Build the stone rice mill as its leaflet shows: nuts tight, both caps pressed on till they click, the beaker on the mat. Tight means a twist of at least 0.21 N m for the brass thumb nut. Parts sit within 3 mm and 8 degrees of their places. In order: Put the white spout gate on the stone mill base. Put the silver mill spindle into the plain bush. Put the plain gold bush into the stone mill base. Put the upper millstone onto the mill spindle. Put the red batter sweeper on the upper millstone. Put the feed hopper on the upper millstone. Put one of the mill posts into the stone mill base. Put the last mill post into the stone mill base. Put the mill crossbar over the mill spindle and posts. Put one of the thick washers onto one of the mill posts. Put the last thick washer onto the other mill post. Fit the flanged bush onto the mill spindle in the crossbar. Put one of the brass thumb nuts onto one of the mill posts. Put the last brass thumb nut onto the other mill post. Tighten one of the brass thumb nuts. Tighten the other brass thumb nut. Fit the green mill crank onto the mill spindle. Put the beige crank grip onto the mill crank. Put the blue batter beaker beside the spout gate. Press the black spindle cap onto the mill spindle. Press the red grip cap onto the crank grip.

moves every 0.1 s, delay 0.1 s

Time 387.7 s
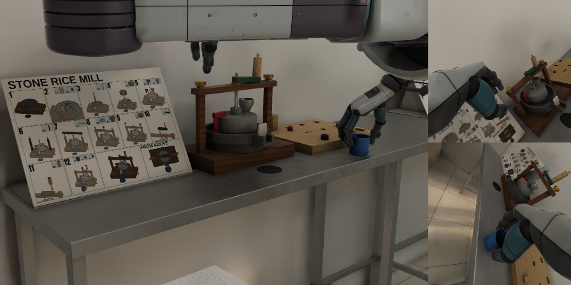C515 R606595626493597524402499479050t522522653i533594654m509593655e742507605 L494530566497590543524542412040t522472653i534411655m509412654e465501410

Rt500514498i499493499m500492498
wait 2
R499489500
R497480498
R489479492500499500500
R479488483500498500500
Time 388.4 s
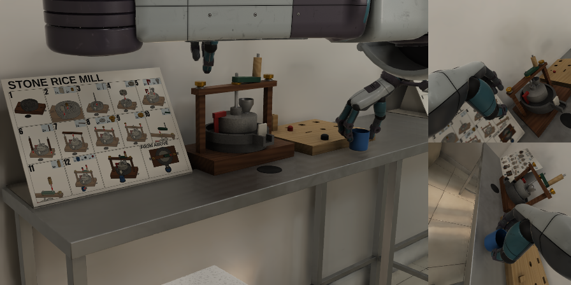C515 R606590626493597524402498479049t521523653i533593654m509592654e742506605 L494530566497590543524542412040t522472653i534411655m509412654e465501410

R466495474500497500500
R458499469500497500500
R453501465500496500500
R452500463500496500500e456522529
R452499463500496500500e452522528
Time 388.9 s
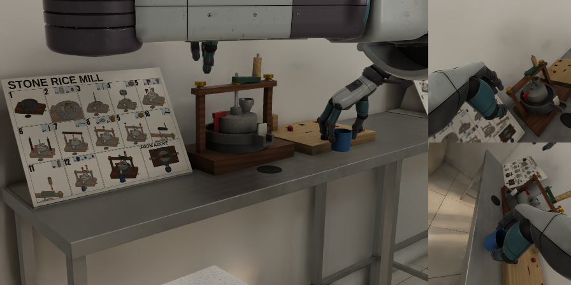C515 R587589612492597523404499473049t521523653i533593654m509592654e730513614 L494530566497590543524542412040t522472653i534411655m509412654e465501410

R453499463500496500500e449522526
R453500463500496500500e445524523
R453501464500496500500e443524521
R452500464500496501500e441523518
R453500464500495501500e441521515
